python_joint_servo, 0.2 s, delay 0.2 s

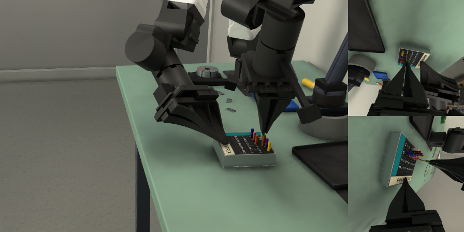R joints 46 25 114 9 42 26, 238 82 34, -28 78 -56, -42 43 80, 0. L joints 50 -21 132 53 75 -42, 182 126 74, -3 -38 -93, 100 -8 0, 4. Camera 487 815 397, -20 -90 -39, -98 20 3
right.servo_j([0.795, 0.433, 1.987, 0.154, 0.727, 0.459])
right.gripper.move(0.000)
left.servo_j([0.879, -0.371, 2.310, 0.917, 1.303, -0.729])
left.gripper.move(0.004)

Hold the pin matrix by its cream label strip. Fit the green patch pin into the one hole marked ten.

left.servo_j([0.869, -0.365, 2.316, 0.916, 1.303, -0.738])
left.gripper.move(0.000)
